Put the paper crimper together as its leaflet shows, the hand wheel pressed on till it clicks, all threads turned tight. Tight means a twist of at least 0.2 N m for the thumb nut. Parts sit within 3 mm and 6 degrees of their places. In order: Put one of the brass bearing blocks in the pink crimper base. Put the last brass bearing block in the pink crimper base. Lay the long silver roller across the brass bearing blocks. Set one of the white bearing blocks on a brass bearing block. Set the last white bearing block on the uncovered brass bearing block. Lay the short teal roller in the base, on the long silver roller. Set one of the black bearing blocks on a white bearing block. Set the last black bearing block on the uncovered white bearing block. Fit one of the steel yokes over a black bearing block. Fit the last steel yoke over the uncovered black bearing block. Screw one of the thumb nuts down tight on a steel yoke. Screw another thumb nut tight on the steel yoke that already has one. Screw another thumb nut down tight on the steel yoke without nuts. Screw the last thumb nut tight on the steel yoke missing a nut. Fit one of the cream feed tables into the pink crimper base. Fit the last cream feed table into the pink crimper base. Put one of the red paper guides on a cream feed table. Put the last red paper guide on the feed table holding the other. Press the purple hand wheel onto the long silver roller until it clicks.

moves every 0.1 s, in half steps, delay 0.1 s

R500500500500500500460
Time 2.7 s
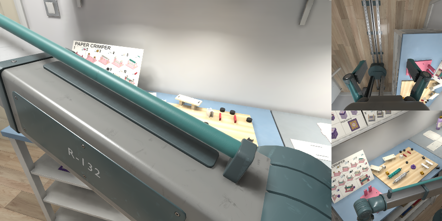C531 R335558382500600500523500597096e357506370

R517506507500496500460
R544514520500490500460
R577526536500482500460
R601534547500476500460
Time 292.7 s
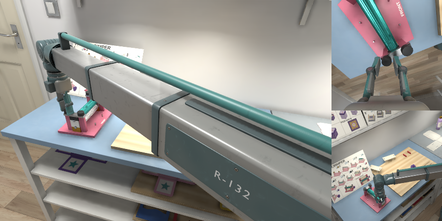C531 R409603414501600501589500455034e427546396

R500500500500358500500
R500500500500358500500
R500500500500360500500
R500500500500360500500
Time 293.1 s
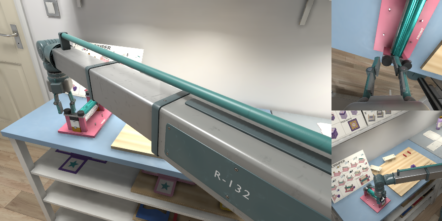C531 R409603414500600501594500534034e427546396

R500500500500358500500
R500500500500358500500
R500500500500358500500
R500500500500358500500
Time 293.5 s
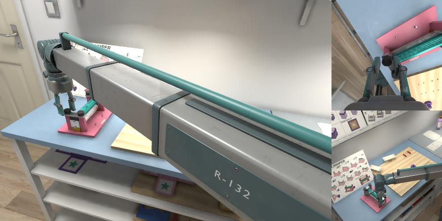C531 R409603414499600501549500587034e427546396

R500500500500358500500
R500500500500358500500
R500500500500358500500
R500500500500360500500
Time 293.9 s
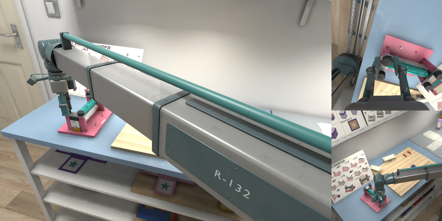C531 R409603414499600500461500592034e428546397

R500500500500360500500
R500500500500358500500
R500500500500360500500
R500500500500376500500
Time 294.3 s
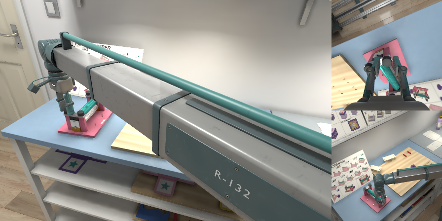C531 R409603414499600499406500535034e427546397

R500500500500404500480
R500500500500462500500
R500500500500522500500
R500500500500578500500
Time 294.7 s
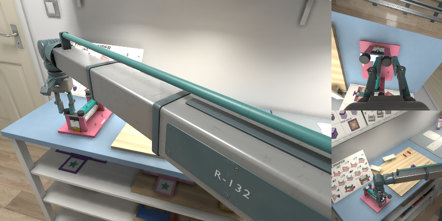C531 R409603414500600499400500500025e427546397

R500500500500614500500
R500500500500632500500
R500502500500640500500
R500502500500642500500
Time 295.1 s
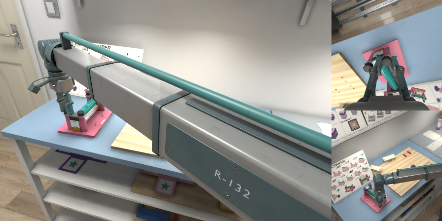C531 R409603414499600499425500566024e427546397

R500502500500642500500
R500502500500642500500
R500502500500642500500
R500502500501642498500
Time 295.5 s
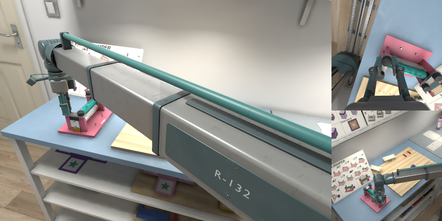C531 R409603414499600500496500600024e427546397

R501502498501642498500
R501502498500640500500
R501502498500640500500
R501502498500642500500
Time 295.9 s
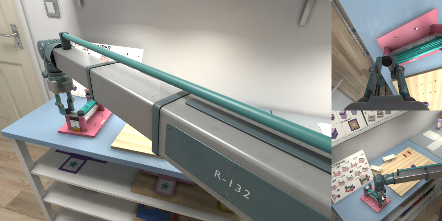C531 R409603415499600501570500572024e427546397

R501502498500642500500
R501502498500642500500
R501502498500642500500
R501502498498642499500
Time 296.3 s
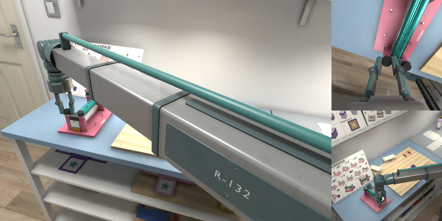C531 R409603415500600501600500499024e427546396

R501502498498642499500
R499502497500642500500
R499502497500642500500
R499502497500642500500
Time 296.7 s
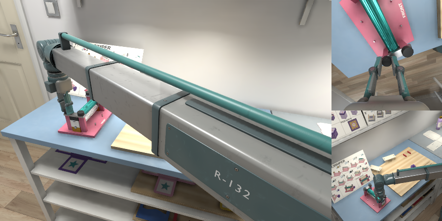C531 R409603415501600501568500427024e427546397

R498502499500642500500
R498502499500642500500
R498502499500638500500
R498502499500622500500
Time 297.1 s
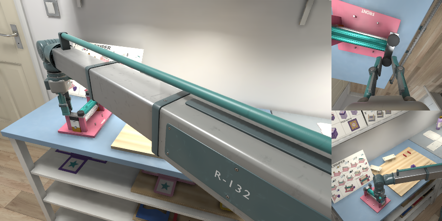C531 R409603414501600500504500400024e426547397

R498502499500602500500
R498502499500566500500
hold
R500502500500512500500
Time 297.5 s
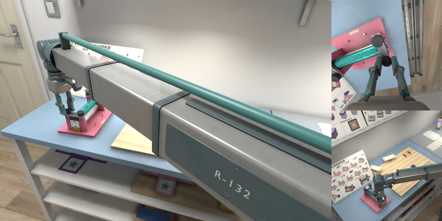C531 R409604414501600499450500413024e427547397

hold
hold
hold
R498502499500472500510
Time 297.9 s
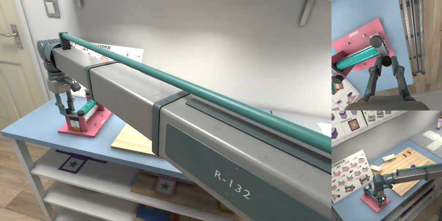C531 R409604414501600499449500414024e427547397

R498502499502442501500
R498502499502406501500
R500500500500382500500
R501498503500366500500
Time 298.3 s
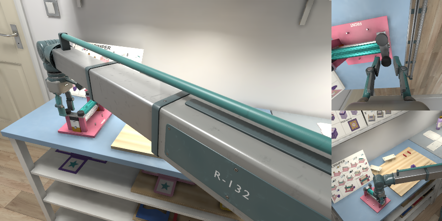C531 R409604414501600500490500401035e427547397

R501500503500360500500
R500500500500358500500
R500500500500358500500
R500500500500358500500
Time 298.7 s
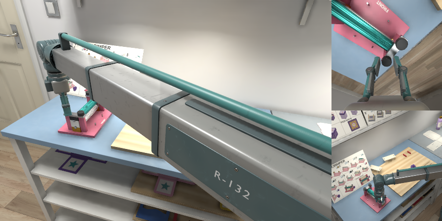C531 R409604414501600500565500424035e427547397

R500500500500358500500
R500500500500360500500
R500500500500360500500
R500500500500358500500
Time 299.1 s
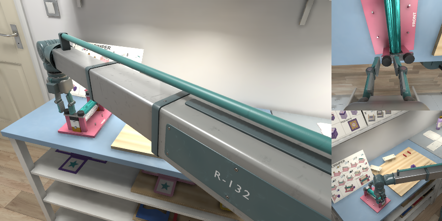C531 R409604414500600501600500494035e427547396

R500500500500358500500
R500500500500358500500
R500500500500358500500
R500500500500358500500
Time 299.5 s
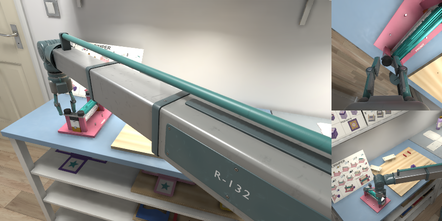C531 R409604414499600501573500569035e427547396

R500500500500358500500
R500500500500360500500
R500500500500360500500
R500500500500358500500
